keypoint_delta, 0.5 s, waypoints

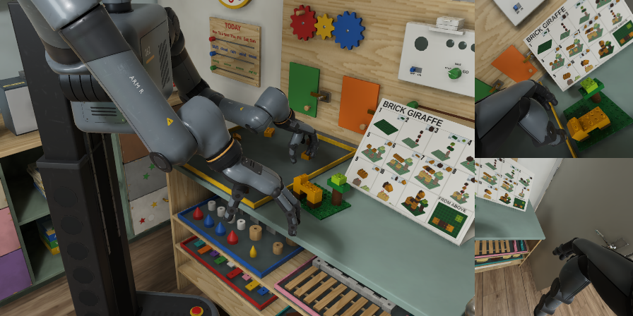R 36 478 672, 0 100 0, 99 0 -12, 96, tips 17 -13 122, 29 106 123, 6 107 125, -18 107 121. L 191 619 1188, 3 100 0, -81 3 -59, 51, tips 17 -13 123, 27 -80 125, 6 -80 124, -13 -40 67. Base. Camera 1464, -1 47 89, 100 1 0

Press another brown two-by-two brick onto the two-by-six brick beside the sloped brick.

R500499500t500500500 L480450620496500497504500503t500500500i500500500m500499500r500500500 B500500500
